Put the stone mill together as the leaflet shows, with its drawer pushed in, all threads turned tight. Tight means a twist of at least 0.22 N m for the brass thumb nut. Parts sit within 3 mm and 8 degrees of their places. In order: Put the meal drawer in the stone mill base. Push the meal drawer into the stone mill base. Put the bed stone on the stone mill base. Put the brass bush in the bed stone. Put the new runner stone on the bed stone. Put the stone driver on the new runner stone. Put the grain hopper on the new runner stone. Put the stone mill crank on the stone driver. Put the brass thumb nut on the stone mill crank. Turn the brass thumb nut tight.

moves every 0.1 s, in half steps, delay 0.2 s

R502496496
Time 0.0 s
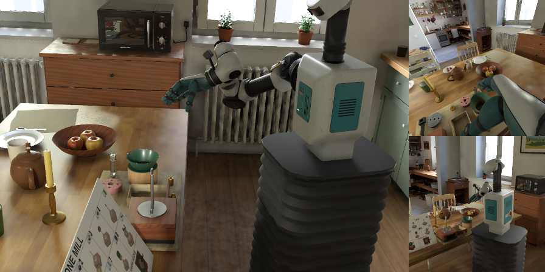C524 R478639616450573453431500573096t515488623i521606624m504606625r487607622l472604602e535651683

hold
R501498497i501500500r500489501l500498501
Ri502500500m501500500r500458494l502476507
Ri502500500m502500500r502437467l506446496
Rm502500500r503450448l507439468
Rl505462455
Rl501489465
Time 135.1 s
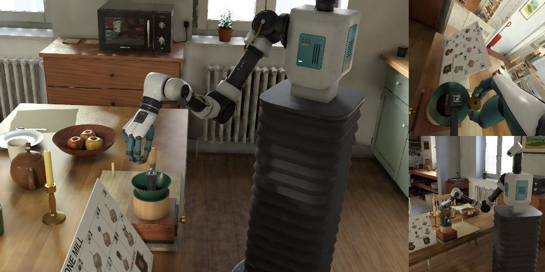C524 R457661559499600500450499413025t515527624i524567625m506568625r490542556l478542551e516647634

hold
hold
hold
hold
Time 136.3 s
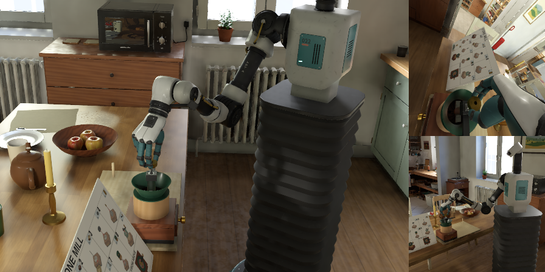C524 R463662554500600499453499412025t514527624i524567625m506568625r490543556l478542551e522649629

R502512503
R503510501
R503510501
R503508501
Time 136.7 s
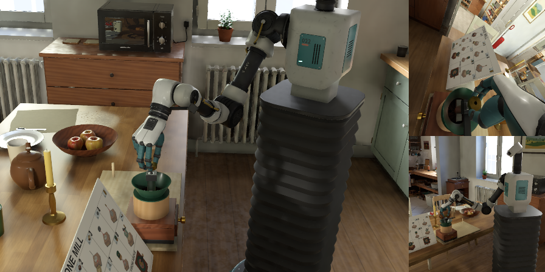C524 R463665555499600500453499412025t514527624i524567625m506568625r490543556l478542551e523649629

R503504501
hold
hold
R504498500500544500500t503517495
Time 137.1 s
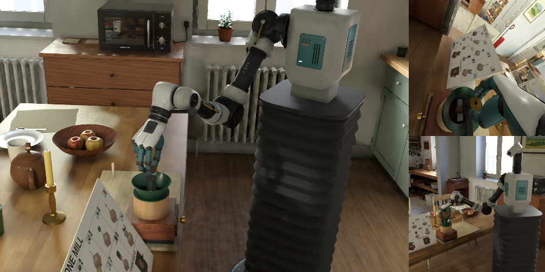C524 R463667555499600499453499412025t514527624i524567625m506568625r490543556l478542551e523650630

R504498500499586498500t502516496m500493498
R504498500500600500500i499491498
R504498500502604499500t503515496m500494498
R503498498502604499500
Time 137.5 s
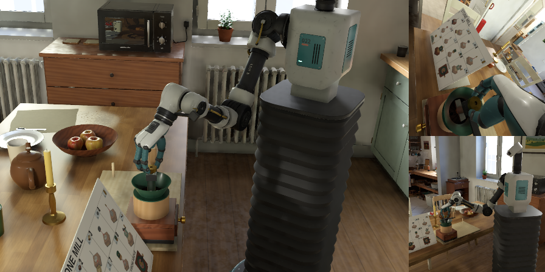C524 R463667555500600499421499438025t514527624i524567625m506568625r490543556l478542551e530651625

R503498498500604500500t503514497
R502498499500602500500
R502498499502604499500
R502498499502604499500t504515496i498492498
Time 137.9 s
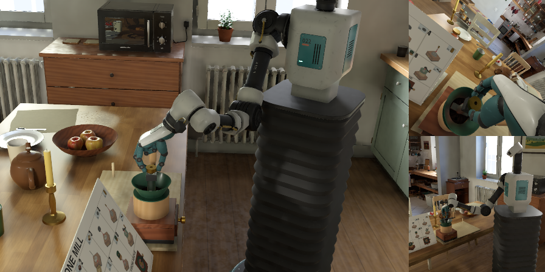C524 R463667554500600498401500512025t514527624i524567625m506568625r490543556l478542551e537645612

R502498499502602499500
R503498501500584500500
R503498501500570500500
R502498499499562498500
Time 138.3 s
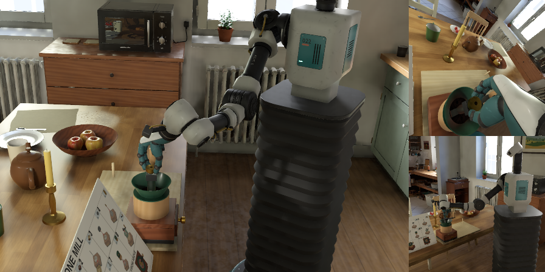C524 R463667554500600499435500576025t514527624i524567625m506568625r490543556l478542551e531631599

R503498501499546498500
hold
hold
R503498501500502500500
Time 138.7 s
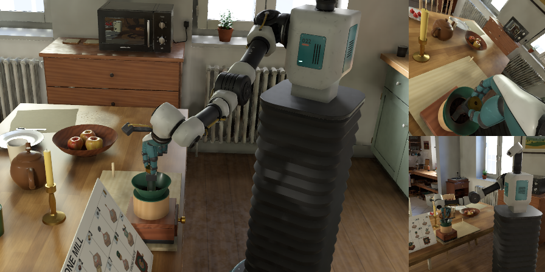C524 R463667554499600499469500595025t514527624i524567625m506568625r490543556l478542551e523615591

hold
hold
R503498501499498498500t504513497m500495499
R503498501499496498500t502506499i499496499m500497500
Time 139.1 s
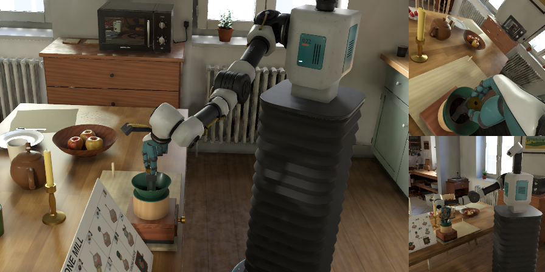C524 R463667554499600500470500595025t514527624i524567625m506568625r490543556l478542551e523614591

R504498502500492500500t500499500i500501500m500501500
R502496503500492500500t500498500i500502500m500502500
R502494503500488500500t500496500i500504500m500505500
R502494503500464500500t500493500i500507500m500507500r500499502l500499502
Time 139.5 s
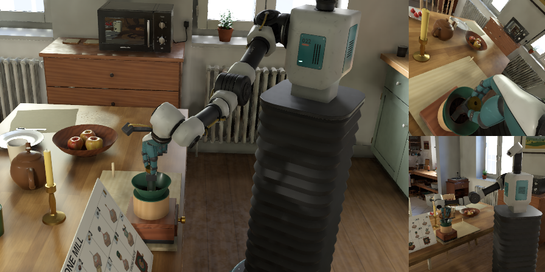C524 R463667554500600499466500594028t515525625i524568625m506569625r490543556l478542551e523615591

R504494502500438500500t500493500i500505500m500504500r500498504l501498503
R505496501501420502500t500496500r500498507l501497504
R505496501499406503500t500499500r500500504l501499504
R504496502498396501500t500501500r500500504l500500503
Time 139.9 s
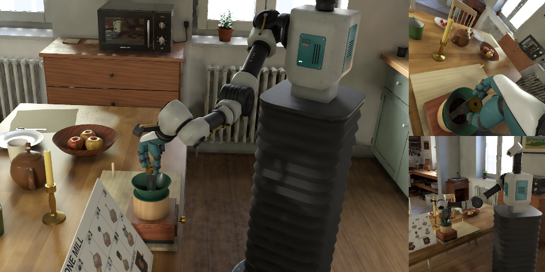C524 R462666554500600499437501577041t515518625i524574625m506575625r490541559l478540554e528626596

R502496503501394502500l500500503
R501498502501392502500r500500502
R503498501501392502500r500500502
R503496501499392503500l501500501
